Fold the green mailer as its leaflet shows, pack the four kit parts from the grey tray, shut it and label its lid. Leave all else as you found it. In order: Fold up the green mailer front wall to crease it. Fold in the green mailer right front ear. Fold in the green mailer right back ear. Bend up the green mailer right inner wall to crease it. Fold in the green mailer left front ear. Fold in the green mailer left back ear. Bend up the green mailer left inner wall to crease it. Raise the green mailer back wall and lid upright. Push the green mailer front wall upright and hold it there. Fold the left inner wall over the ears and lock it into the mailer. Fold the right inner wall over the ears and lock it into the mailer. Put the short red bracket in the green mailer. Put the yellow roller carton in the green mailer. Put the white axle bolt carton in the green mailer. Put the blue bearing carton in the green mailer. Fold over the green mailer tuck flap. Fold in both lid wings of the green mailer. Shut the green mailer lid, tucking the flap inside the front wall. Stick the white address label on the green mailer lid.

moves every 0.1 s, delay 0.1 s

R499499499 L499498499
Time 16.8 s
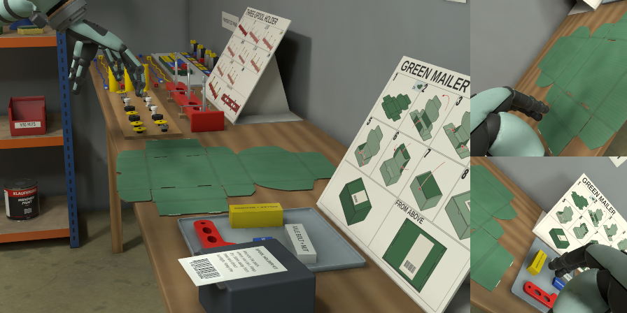C517 R450554530500600500600500503081t513490603i518589604m503590605e413489457 L426566627500600500400500497081t513510603i518411604m503411605e340543661

R499496499 L499495499e498493501
R498489499e496490502 L498489499e496480500
R497481499500500499500e493481502 L497482499500500499500e495469500
R497475498e492477502 L497475499e495463500
R498473498e492476502 L498473498e497462500
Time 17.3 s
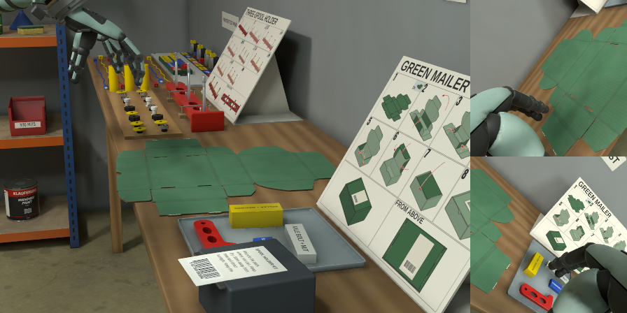C517 R449548530500600500600500503081t513490603i518589604m503590605e411485458 L426560627501600500400501497081t513510603i518411604m503411605e338535661

R499478499e494479502 L499477498e499466499
R500481499e496482502 L500480499e498470499
R500481499e496482502 L500481500e498472499
R500481499e496481502 L499481499e498472499
R499480499e496480502 L498479499e499471499
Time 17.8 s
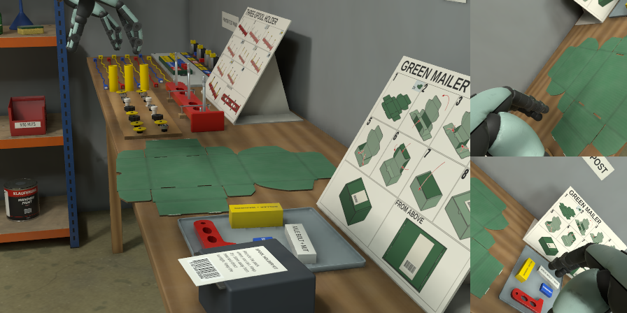C517 R449536530500600499600500503081t513490603i518589604m503590605e407472458 L426549627501600500400501497081t513510603i518411604m503411605e337516661

R498479499e496479502 L498478499e499469499
R499480498e496479502 L499479498e500467498
R500482498e497481503 L500481499e500468498
R500487499e499484503 L500486499e500472499
R500494499e500490503 L499493499500500501500e501482499
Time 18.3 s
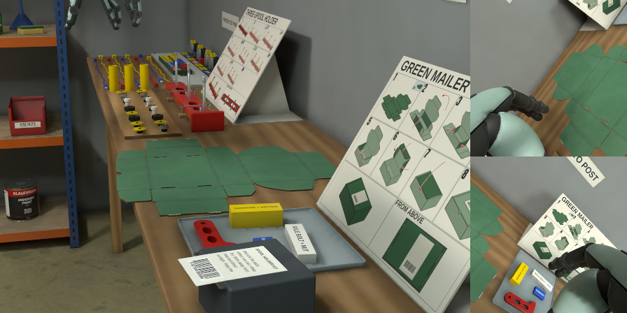C517 R449525530500600499600500503081t513490603i518589604m503590605e405461460 L426538627501600500400501497081t513510603i518411604m503411605e336499660

R500499499 L499498499
R499500499500500501500
hold
L499497499
hold
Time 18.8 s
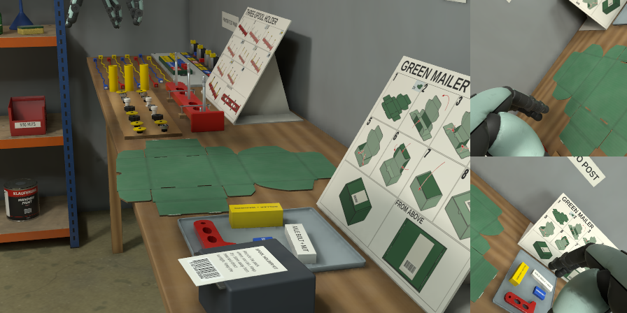C517 R450525530499600499600501503081t513490603i518589604m503590605e405458460 L426538627500600500400500497081t513510603i518411604m503411605e336495660

B503504501
B510511504
B518520508
R504500504500500500500 L503501504500500500500 B526528511
B532536513
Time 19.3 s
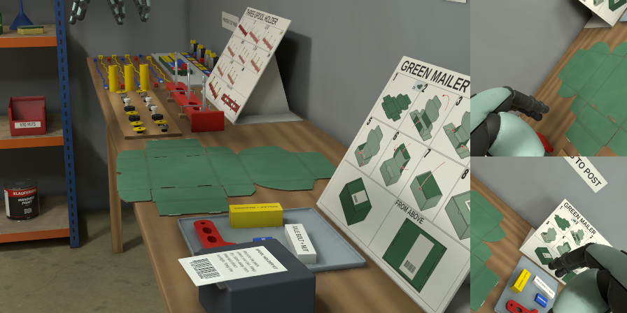C517 R453525536500600500600500505081t513490603i518589604m503590605e410458466 L428536634500600500400500495081t513510603i518411604m503411605e338494664

B537541515
B540545517
B541547518
B541546517
R496497498 B539544516
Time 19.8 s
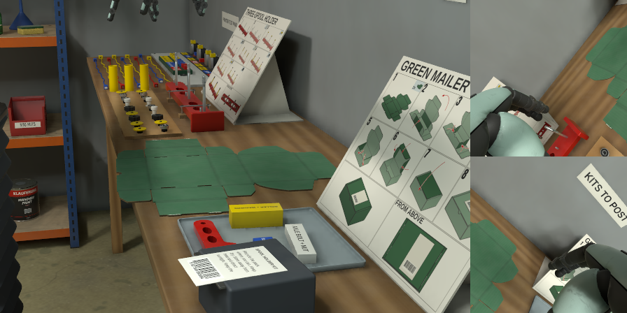C517 R475525571500600500599501511081t513490603i518589604m503590605e432458495 L443538667500600500401500489081t513510603i518411604m503411605e349495689

B536540515
B531534513
B525527511
B517519507
B509510504
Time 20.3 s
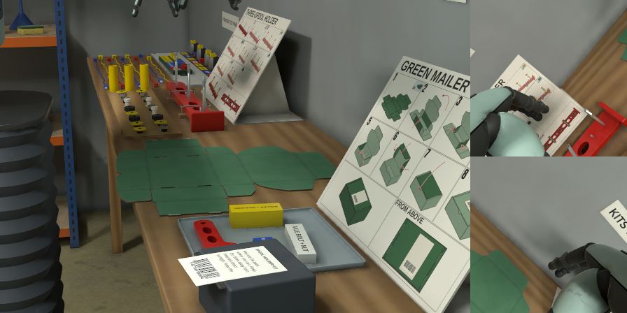C517 R489525599500600499599501516081t513490603i518589604m503590605e451458521 L452538693500600500401500484081t513510603i518411604m503411605e358495711

hold
hold
hold
hold
hold
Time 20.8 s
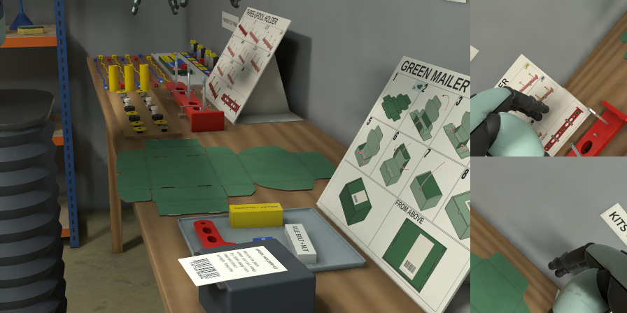C517 R488525599500600500599500517081t513490603i518589604m503590605e454458525 L451537693500600500401500483081t513510603i518411604m503411605e359495714

hold
hold
hold
hold
hold
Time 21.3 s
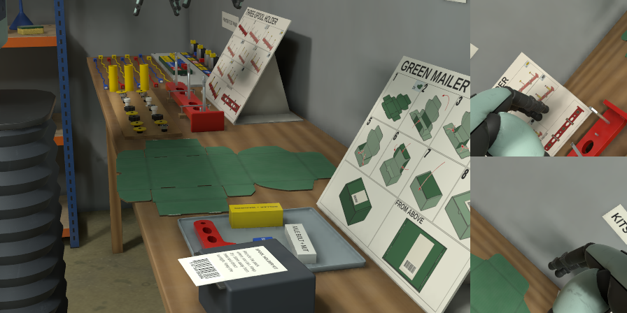C517 R489525601500600500599500517081t513490603i518589604m503590605e454458525 L452538694500600500401500483081t513510603i518411604m503411605e359495714

Rm500499500
Ri498500500m500487500
Ri497500500m500460488
Ri496500500m501454471
Ri497500500m502466461
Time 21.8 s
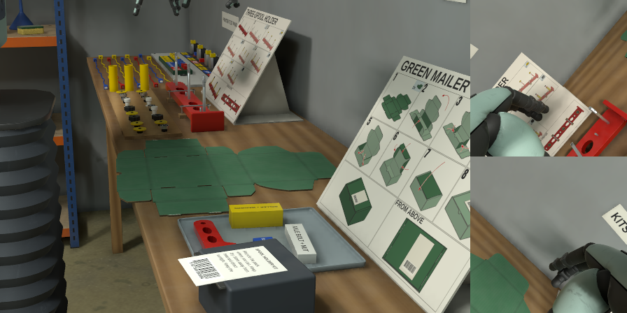C517 R489525601500600500599500517073t513490603i516589604m503561600e454458525 L452538694500600500401500483081t513510603i518411604m503411605e359495714

Rm502485470
hold
Rm500499495
hold
R498500500501500501500m500500499
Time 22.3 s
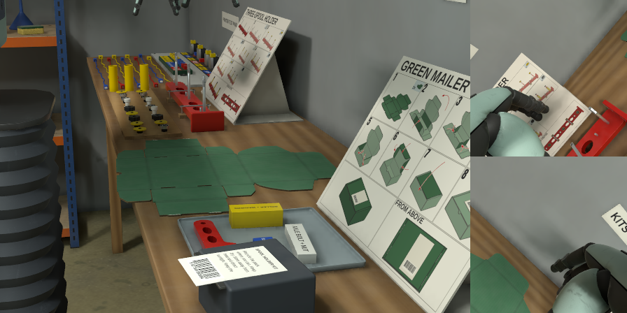C517 R489525600500600500599500517061t513489603i513589604m505537563e454458525 L452538694500600500401500483081t513510603i518411604m503411605e359495714

R494504503503500504500
R488511508507501509500e506509500
R479518515513503516500e510516500
R469523522518505523500e514525498
R461523527523508531500e516532496
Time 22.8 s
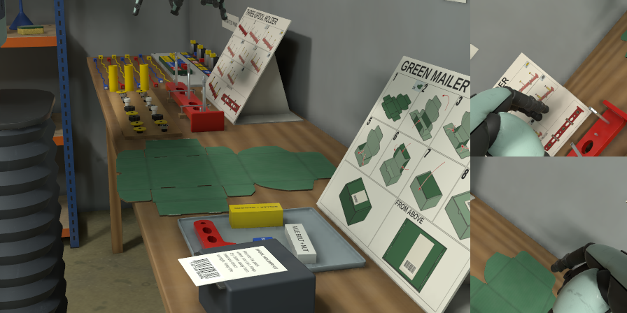C517 R481532607481597515598516515061t513489603i513589604m505537563e456462525 L452537694500600500401500483081t513510603i518411604m503411605e359495714

R454518532527512539500e517538493
R452508536530517546500e518548491
R455494537532523554500e516554490
R465479534533528562500e513562486
R483467527533532570500e508569483 Le500498500
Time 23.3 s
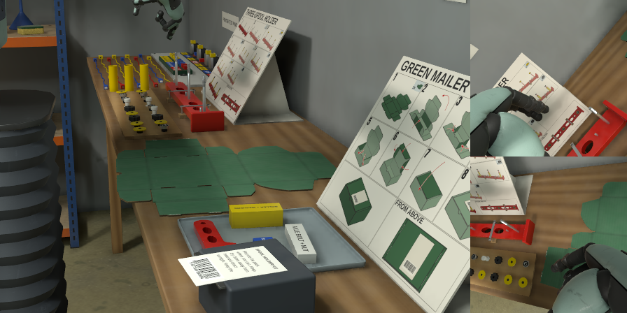C517 R456534629437533570559580515061t513489603i513589604m505537563e465484521 L452538694500600500401500483081t513510603i518411604m503411605e359495714

R504461518532534576500e501573482
R518462507531534579500
R527472495530531581500
R534485483530529581500
R542504471528529581500
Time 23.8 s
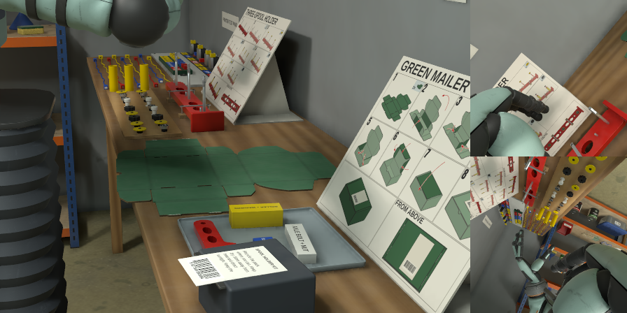C517 R466514634525441577454562563061t513489603i513589604m505537562e464523513 L452538694500600500401500483081t513510603i518411604m503411605e359495714

R545525459527529580500e459575493
R541545449525529578500e452569494
R530561443523529574500e446562494
R515571441521528569500e442553496
R499573442519528564500e440544497
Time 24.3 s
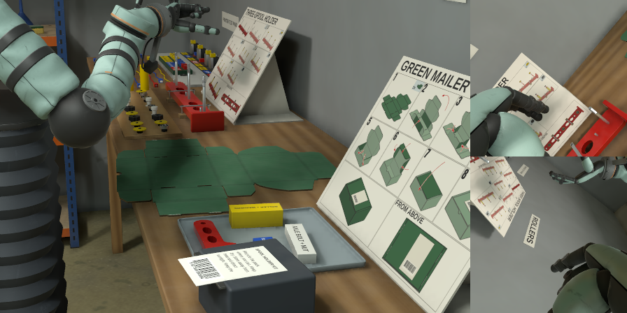C517 R489539608594523523488459590061t513489603i513589604m505537562e442560509 L452537694500600500401500483081t513510603i518411604m503411605e359495714

R485570445515527558500e442535499
R475563449511525550500e445527500
R469555455509523543500e449521501
R467545461507520537500e455515502
R469534467504516530500e462510503
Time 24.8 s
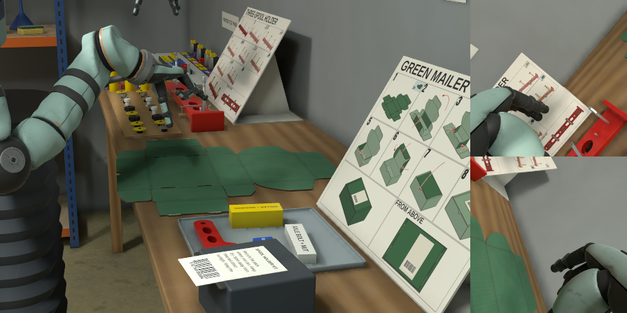C517 R476576580540591506568466565061t513489603i513589604m505537562e411578507 L452538694500600500401500483081t513510603i518411604m503411605e359495714

R474525474502513523500e470507503
R480517481501510516500e478504503
R487509488501506509500e487503502
R494503494500503504500e495501501
hold
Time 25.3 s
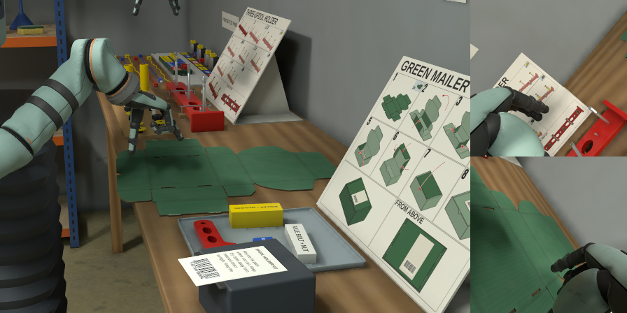C517 R464587570510599506586489549061t513489603i513589604m505537562e396581508 L452538694500600500401500483081t513510603i518411604m503411605e359495714

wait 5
R499498498
hold
R499498498
hold
hold
hold
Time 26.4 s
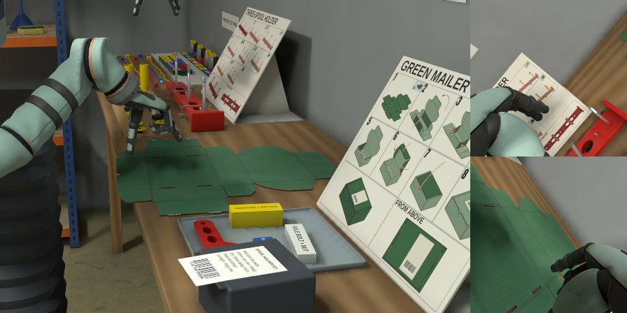C517 R463587569509599505587489549061t513489603i513589604m505537562e396581508 L452538694500600500401500483081t513510603i518411604m503411605e359495714

Le500510502
Le502518503
R497501499t500504501i500497501 L502499492500502500500e506511502
R490510498503500497500t500508501i499492501 L508499471500508500500e515493501
R484517497505500493500t500511497i499489497 L513500453500513500500e528497502
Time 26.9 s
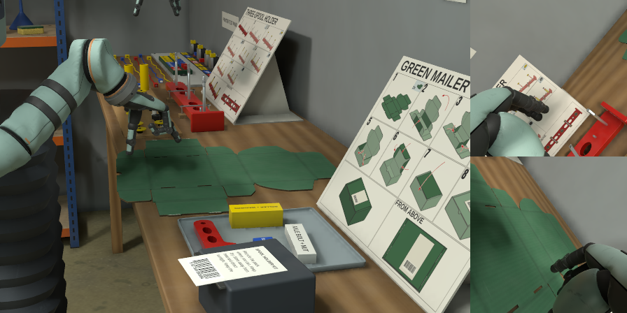C517 R462588570510599506587488549058t513492604i513587604m505537562e395581508 L453538691500600500401500486081t513510603i518411604m503411605e360499715

R480520497505500491500t500512491i500487490 L515501443500516500500e540522504
R477521499506500490500t500512487i500489487 L517503438500518500500e550538501
R476520503507499489500t500509490i500493491 L518506438500519500500e557540494
R477519507507499488500t500505498i501496499m500500499 L518510439500520500500
R478515513508500487500t500499499i500501498m499500500 L517513439500522500500
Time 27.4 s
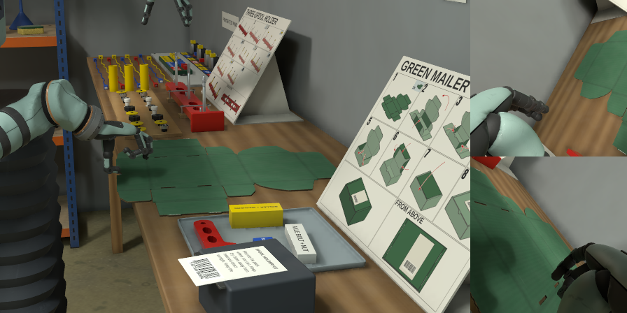C517 R451600571528595516582467546030t513510592i513569593m505537562e378578495 L462541659499600501402499519081t513510603i518411604m503411605e384511714

R479511517508500488500t500502499i500500499m500499500 L517515440499523500500
R486506511505499492500t500509498i501491497m500500498 L516519442499524500500
R495501503t500501498i500501500m501500500 L515523444500525500500e539535468
R499499500t500507498i501493498m500500499 L515529446499527500500
Rt500496499i500504500m500500501 L515534450499530500500
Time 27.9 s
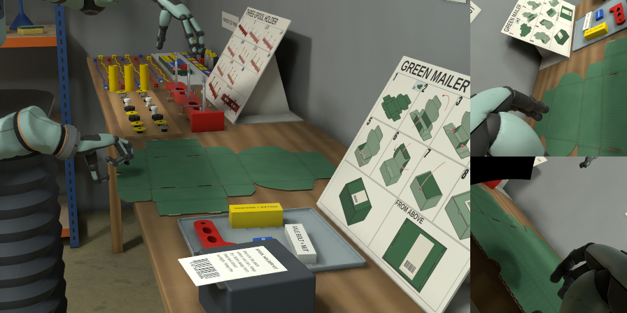C517 R445604576542588524576452543024t513514591i513565592m505536561e363575497 L471552627499600502421498561081t513510603i518411604m503411605e411528700

R500499499 L512541458499533500500
L509546467499533500500
L506552480499528499500e502532472
L502556492499521499500e493532478
L499559499500511500500e487530483
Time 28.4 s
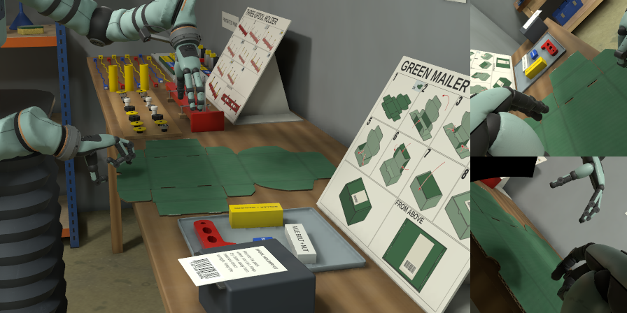C517 R445604576541588524576452543029t513511591i514568591m505536562e363575497 L476582608499600502471498596081t513510603i518411604m503411605e420548679

L499558501500503499500
L499538501500500499500
L499513501
hold
hold
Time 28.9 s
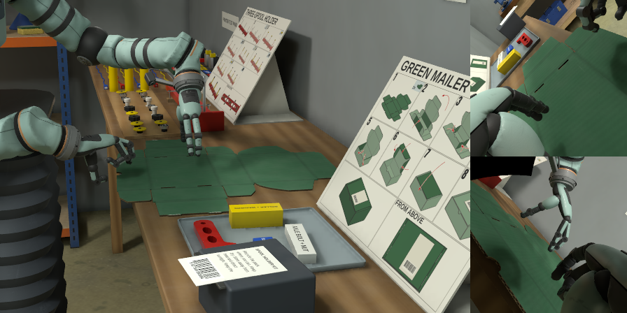C517 R445604576541588524576452543029t513511591i514568591m505536562e363575497 L476598608500600502474498596081t513510603i518411604m503411605e416556675

hold
hold
L498498500
R499498501 L498497500
L499497500
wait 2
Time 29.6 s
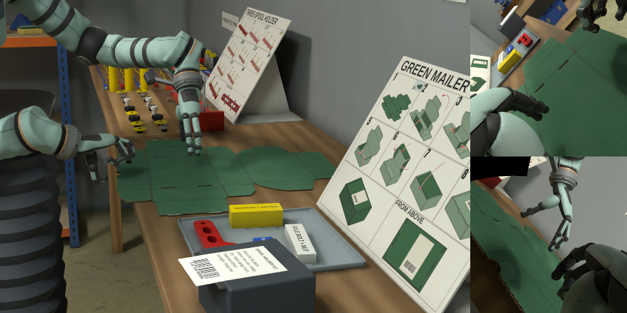C517 R445604577541588524576452543029t513511591i514568591m505536562e363576498 L476598609500600502473498596081t513510603i518411604m503411605e415556675

R501506500500501499500 L501510501
R502513500 L502521503
R502515500 L501519502
R501513501 L499513500
R500507500 L499506500
